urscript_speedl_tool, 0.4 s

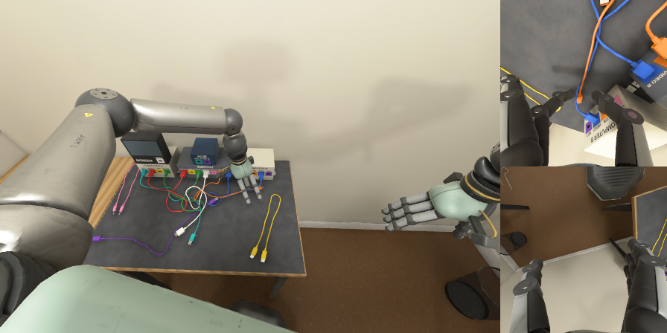R 413 430 194, 0 100 0, -97 0 26, 126, tips 0 -75 145, 23 74 147, 0 74 147, -23 74 147. L -25 628 469, 11 99 4, -42 1 91, 24, tips 0 22 145, 23 -98 134, 0 -20 147, -23 -102 130. Base. Camera 705, 0 75 67, 100 0 0

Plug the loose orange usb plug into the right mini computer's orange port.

speedl(in_tool([0.000, 0.000, 0.000, 0.00, 0.00, 0.00]), a=5) # right
rq_move(0) # right
set_thumb([0.000, 0.000, 0.000]) # right
set_index([0.000, 0.000, 0.000]) # right
set_middle([0.000, 0.000, 0.000]) # right
set_ring([0.000, 0.000, 0.000]) # right
speedl(in_tool([0.024, -0.010, -0.001, 0.00, 0.10, 0.41]), a=5) # left
rq_move(206) # left
set_thumb([0.000, 0.000, 0.000]) # left
set_index([0.000, 0.002, 0.002]) # left
set_middle([0.000, 0.000, 0.000]) # left
set_ring([0.000, 0.000, 0.000]) # left
set_base([0.000, 0.000, 0.000])
